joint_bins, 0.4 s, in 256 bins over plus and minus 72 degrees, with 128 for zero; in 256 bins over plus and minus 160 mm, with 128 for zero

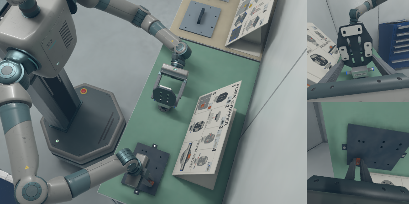R joints 83 56 -103 106 -117 61 -121, 650 -346 32, 34 0 -94, 1 100 0, 15. L joints 31 30 -35 93 -73 64 -68, 584 24 90, -1 -96 -27, -100 1 -2, 106. Torso joints 757. Base. Camera 770 -591 1415, -16 40 -90, 94 35 -1

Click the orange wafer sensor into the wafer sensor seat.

132 129 130 131 132 132 127 0 128 128 128 128 128 128 128 189 128 128 128 128
